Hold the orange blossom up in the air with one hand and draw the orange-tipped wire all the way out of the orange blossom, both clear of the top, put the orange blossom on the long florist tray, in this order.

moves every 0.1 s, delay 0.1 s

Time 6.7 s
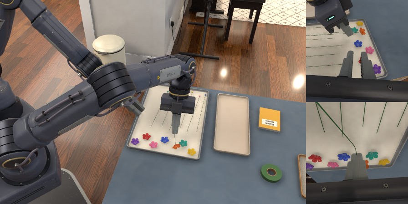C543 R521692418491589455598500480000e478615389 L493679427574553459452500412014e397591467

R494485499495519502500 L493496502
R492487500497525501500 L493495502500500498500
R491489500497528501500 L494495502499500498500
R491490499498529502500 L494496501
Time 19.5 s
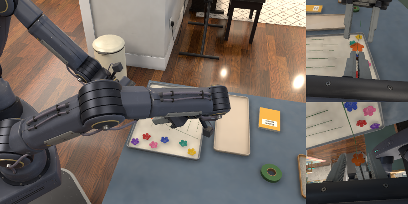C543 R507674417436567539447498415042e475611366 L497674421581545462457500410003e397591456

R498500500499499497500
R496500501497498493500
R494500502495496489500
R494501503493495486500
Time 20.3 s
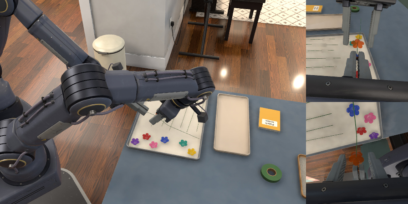C543 R504676418455587522456500410042e465599368 L497674421581545462457500410003e397591456

R493502503494495486500
R494501502494496488500
R496500502496497492500
hold
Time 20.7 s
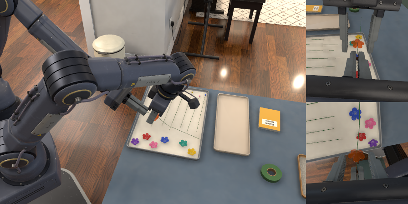C543 R502677419471595512463500407042e459594369 L497674421581545462457500410003e397591456

hold
R499499500500500500481
hold
hold
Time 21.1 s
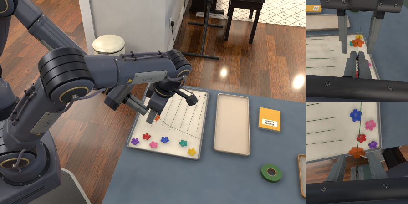C543 R502677419473596511463500407042e459594369 L497674421581545462457500410003e397591456

hold
hold
hold
hold
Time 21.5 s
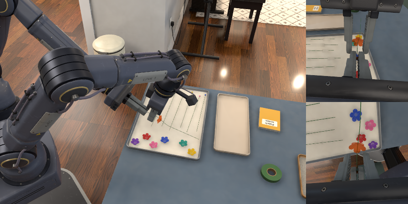C543 R502677419473596511463500407023e459594369 L497674421581545462457500410003e397591456

hold
hold
hold
hold
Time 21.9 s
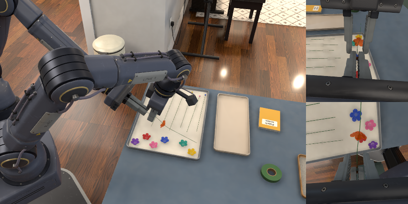C543 R502677419473596511463500407023e459594369 L497674422581545462457500410003e397591456

hold
hold
hold
hold
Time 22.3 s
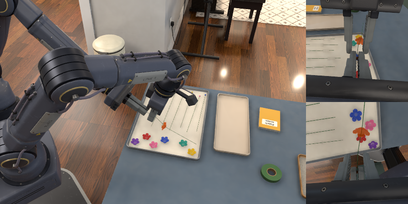C543 R502677419473596511463500407023e459594369 L497674421581545462457500410003e397591456

hold
hold
hold
hold
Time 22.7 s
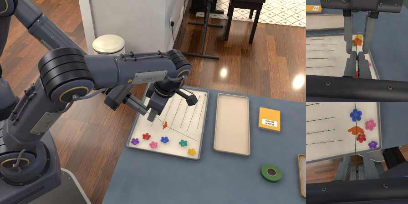C543 R502677419473596511463500407023e459594369 L497674421581545462457500410003e397591456

hold
hold
hold
hold
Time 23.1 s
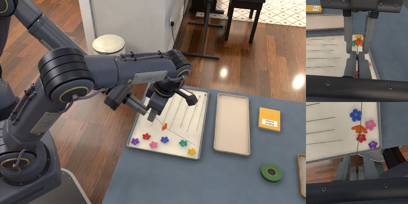C543 R502677419473596511463500407023e459594369 L497674421581545462457500410003e397591456

hold
hold
hold
hold
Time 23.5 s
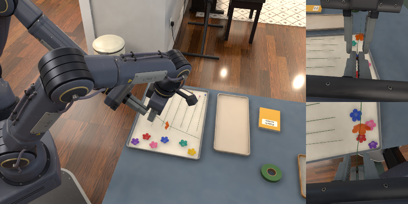C543 R502677419473596511463500407023e459594369 L497674422581545462457500410003e397591456

hold
hold
hold
hold
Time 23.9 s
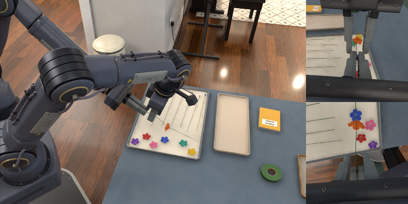C543 R502677419473596511463500407023e459594369 L497674421581545462457500410003e397591456

hold
hold
hold
hold
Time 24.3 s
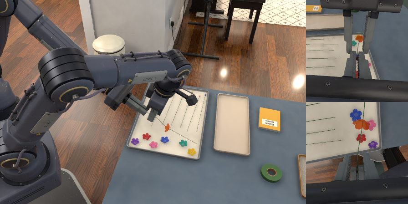C543 R502677419473596511463500407023e459594369 L497674421581545462457500410003e397591456

hold
hold
hold
hold
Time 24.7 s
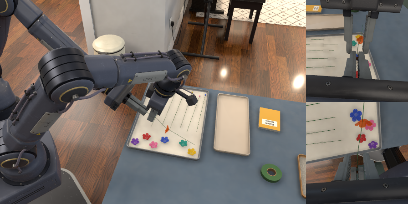C543 R502677419473596511463500407023e459594369 L497674421581545462457500410003e397591456

hold
hold
hold
hold
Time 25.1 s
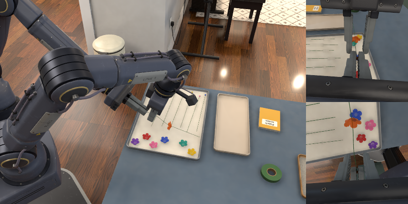C543 R502677419473596511463500407023e459594369 L497674422581545462457500410003e397591456

hold
hold
hold
hold
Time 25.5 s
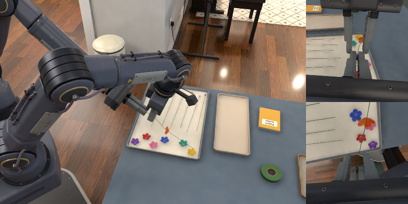C543 R502677419473596511463500407023e459594369 L497674421581545462457500410003e397591456

hold
hold
hold
hold
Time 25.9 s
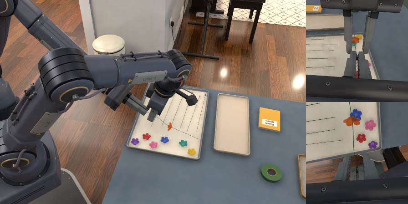C543 R502677419473596511463500407023e459594369 L497674422581545462457500410003e397591456

hold
hold
hold
hold
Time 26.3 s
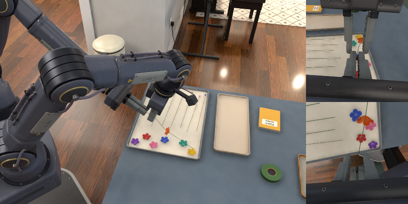C543 R502677419473596511463500407023e459594369 L497674421581545462457500410003e397591456

hold
hold
hold
hold
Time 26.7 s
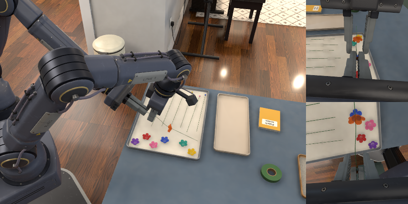C543 R502677419473596511463500407023e459594369 L497674421581545462457500410003e397591456

hold
hold
hold
hold
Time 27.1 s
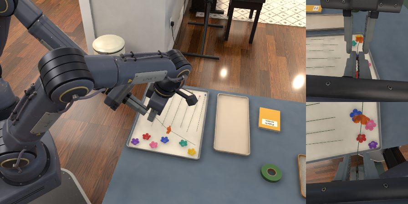C543 R502677419473596511463500407023e459594369 L497674421581545462457500410003e397591456

hold
hold
hold
hold
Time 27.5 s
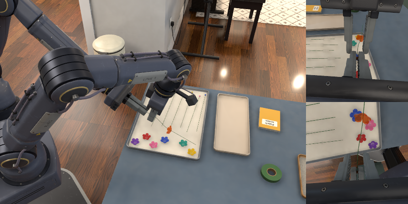C543 R502677419473596511463500407023e459594369 L497674421581545462457500410003e397591456

hold
hold
hold
hold
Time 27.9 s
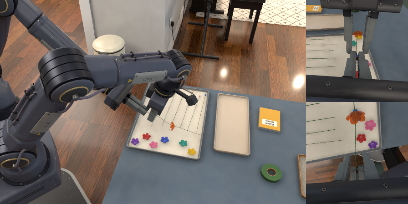C543 R502677419473596511463500407023e459594369 L497674422581545462457500410003e397591456

hold
hold
hold
hold
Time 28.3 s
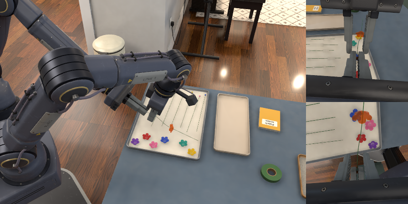C543 R502677419473596511463500407023e459594369 L497674421581545462457500410003e397591456

hold
hold
hold
hold
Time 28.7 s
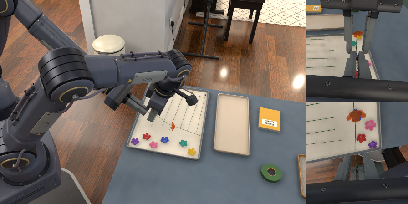C543 R502677419473596511463500407023e459594369 L497674422581545462457500410003e397591456

hold
hold
hold
hold
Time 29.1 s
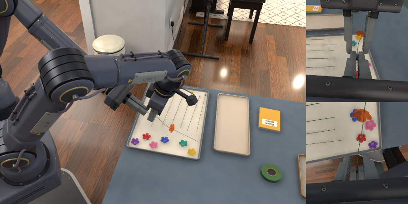C543 R502677419473596511463500407023e459594369 L497674422581545462457500410003e397591456

hold
hold
hold
hold
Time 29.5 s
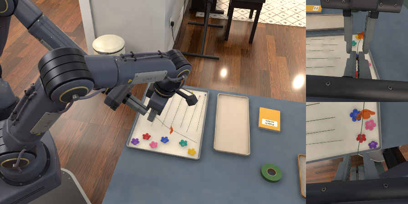C543 R502677419473596511463500407023e459594369 L497674421581545462457500410003e397591456

hold
hold
hold
hold
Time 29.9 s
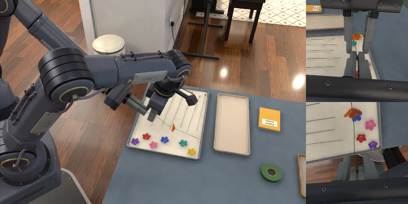C543 R502677419473596511463500407023e459594369 L497674421581545462457500410003e397591456

hold
hold
hold
hold
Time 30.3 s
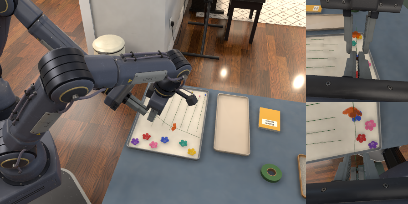C543 R502677419473596511463500407023e459594369 L497674421581545462457500410003e397591456

hold
hold
hold
hold
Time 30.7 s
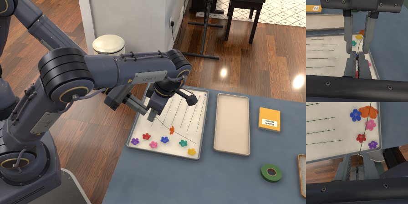C543 R502677419473596511463500407023e459594369 L497674421581545462457500410003e397591456

hold
hold
hold
hold
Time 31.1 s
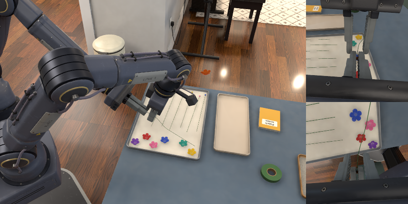C543 R502677419473596511463500407023e459594369 L497674421581545462457500410003e397591456

hold
hold
hold
hold
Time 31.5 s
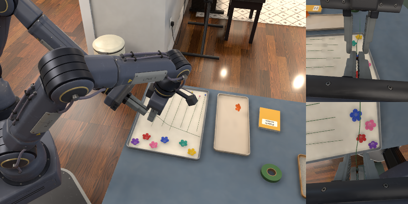C543 R502677419473596511463500407023e459594369 L497674422581545462457500410003e397591456

hold
hold
hold
hold
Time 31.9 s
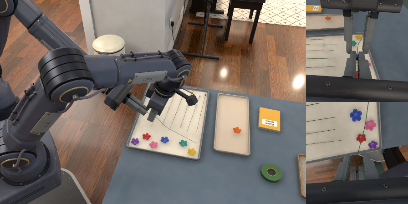C543 R502677419473596511463500407023e459594369 L497674422581545462457500410003e397591456

hold
hold
hold
hold
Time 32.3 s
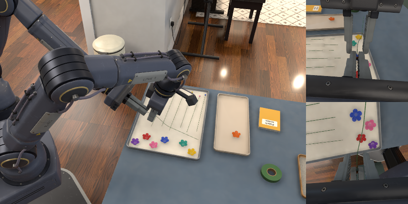C543 R502677419473596511463500407023e459594369 L497674421581545462457500410003e397591456

hold
hold
hold
hold
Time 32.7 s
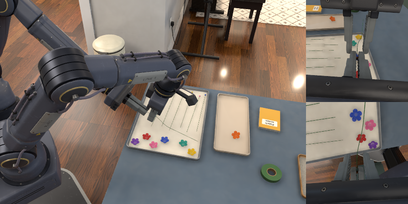C543 R502677419473596511463500407023e459594369 L497674421581545462457500410003e397591456

hold
hold
hold
hold
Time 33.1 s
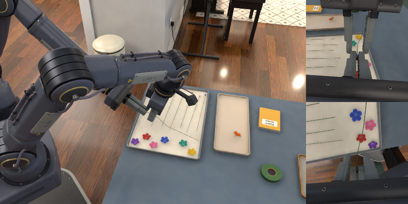C543 R502677419473596511463500407023e459594369 L497674421581545462457500410003e397591456

hold
hold
hold
hold
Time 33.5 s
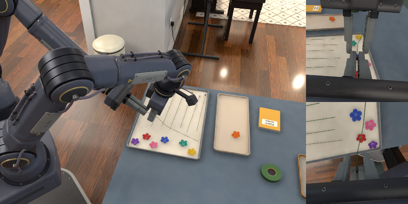C543 R502677419473596511463500407023e459594369 L497674421581545462457500410003e397591456

hold
hold
hold
hold
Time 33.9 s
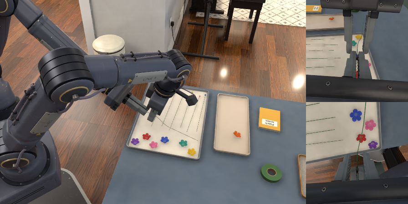C543 R502677419473596511463500407023e459594369 L497674421581545462457500410003e397591456

hold
hold
hold
hold
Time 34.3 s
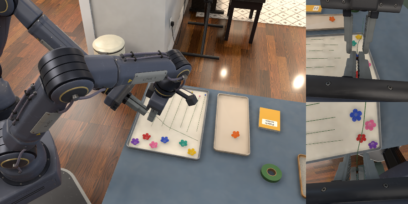C543 R502677419473596511463500407023e459594369 L497674421581545462457500410003e397591456

hold
hold
hold
hold
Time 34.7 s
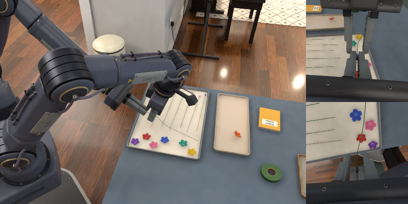C543 R502677419473596511463500407023e459594369 L497674421581545462457500410003e397591456

hold
hold
hold
hold
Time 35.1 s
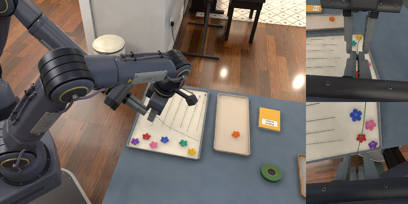C543 R502677419473596511463500407023e459594369 L497674421581545462457500410003e397591456

hold
hold
hold
hold
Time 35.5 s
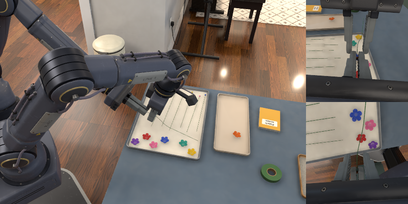C543 R502677419473596511463500407023e459594369 L497674422581545462457500410003e397591456

hold
hold
hold
hold
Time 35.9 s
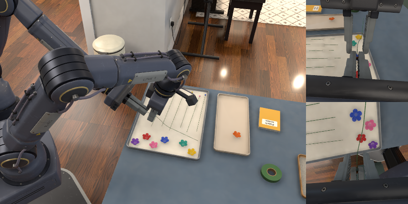C543 R502677419473596511463500407023e459594369 L497674422581545462457500410003e397591456

hold
hold
hold
hold
